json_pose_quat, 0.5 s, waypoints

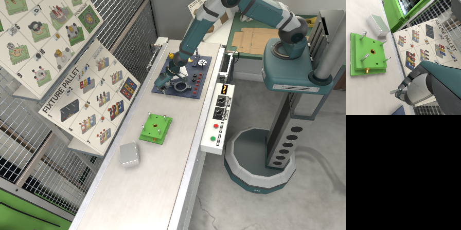R 656 146 150, 10 -19 -98, 87 50 0, 0, tips 15 38 124, 16 56 125, 7 45 63. Base. Camera 295 967 1077, 23 -56 -79, -97 -22 -12
{"arm": {"position": [0.656, 0.146, 0.150], "rotation": [0.094, 0.499, 0.860, -0.057], "gripper": 0.000, "thumb": [0.015, 0.038, 0.124], "index": [0.016, 0.056, 0.125], "middle": [0.007, 0.045, 0.063]}, "base": [0.000, 0.000, 0.000]}

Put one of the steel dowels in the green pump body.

{"arm": {"position": [0.684, 0.253, 0.118], "rotation": [0.101, 0.437, 0.893, -0.047], "thumb": [0.017, 0.051, 0.119], "index": [0.018, 0.043, 0.120], "middle": [0.006, 0.045, 0.063]}}
